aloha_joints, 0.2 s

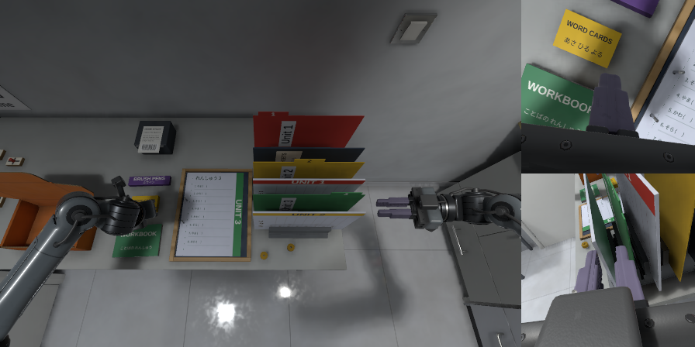R joints 32 74 -62 88 -39 61 28, 403 -320 216, 7 96 -26, 99 -10 -11, 18. L joints 7 49 -21 110 -72 -60 -62, 431 353 105, 35 16 -92, 26 -96 -7, 0. Torso joints 540. Base. Head 0 66. Camera 220 0 845, 41 0 -91, 0 -100 0
[0.118, 0.847, -0.365, 1.920, -1.257, -1.041, -1.078, 0.00, 0.555, 1.295, -1.075, 1.528, -0.687, 1.060, 0.489, 0.20, 0.540, 0.000, 0.000, 0.000, 0.001, 1.148]

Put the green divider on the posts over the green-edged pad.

[0.117, 0.847, -0.364, 1.921, -1.257, -1.039, -1.078, 0.00, 0.774, 1.233, -1.190, 1.461, -0.890, 1.024, 0.317, 0.20, 0.540, 0.000, 0.000, 0.000, 0.001, 1.148]
